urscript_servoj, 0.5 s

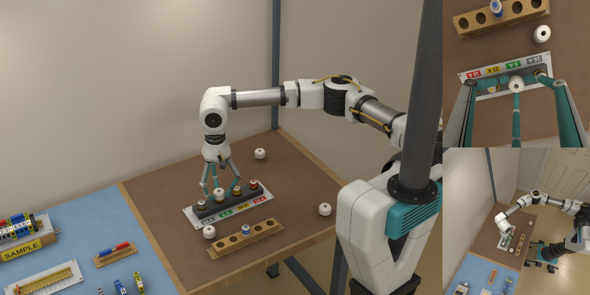R joints 88 13 -90 69 -95 87 -165, 592 55 64, 0 0 -100, 76 65 0, 37, tips 0 -24 200, 22 12 199, -22 13 199. Torso joints 325. Base. Camera -414 663 1090, 69 -43 -59, -56 -83 -5
servoj([1.5344, 0.2222, -1.5644, 1.1963, -1.6533, 1.5266, -2.8740])
rq_move(201)
set_thumb([0.000, -0.024, 0.200])
set_index([0.022, 0.012, 0.199])
set_middle([-0.022, 0.013, 0.199])
set_torso([0.325])
set_base([0.000, 0.000, 0.0000])

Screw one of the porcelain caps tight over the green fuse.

servoj([1.5297, 0.2237, -1.5562, 1.1973, -1.6571, 1.5309, -2.5113])
rq_move(229)
set_thumb([0.000, -0.016, 0.197])
set_index([0.011, 0.007, 0.197])
set_middle([-0.013, 0.007, 0.197])
set_base([0.000, 0.000, 0.0001])
